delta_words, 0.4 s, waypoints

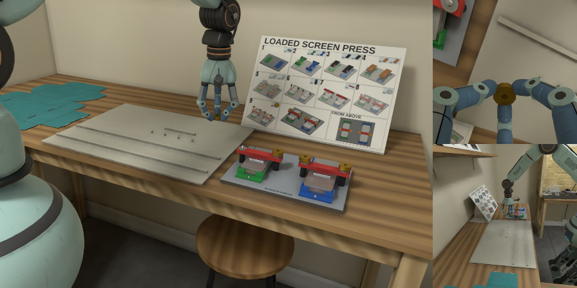R 11 324 873, 0 100 1, -86 0 50, 21, tips 0 -19 146, 16 9 146, -16 9 146. Base. Camera 424, 1 42 91, 100 -3 0

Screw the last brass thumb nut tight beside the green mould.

R right 51 near 78 tipnear 1 ccw 36 close 14t500510496i487493493m513493493 B500500500
